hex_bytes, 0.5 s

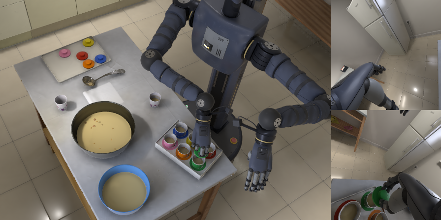R 258 1365 807, -1 100 0, -1 0 -100, 22, tips 15 27 124, 24 64 126, 6 64 125, -10 42 58, -22 41 53. L 387 1186 612, 0 100 0, 17 0 98, 96, tips 15 12 123, 21 -106 124, 4 -106 125, -13 -107 122, -28 -104 102. Base. Camera 1522, 6 80 59, 100 -8 0

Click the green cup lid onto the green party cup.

80480A950800800800ED0800800800800800800800800800800800800800800800800800800800800800000800800800800800800800800800800800800800800800800800800
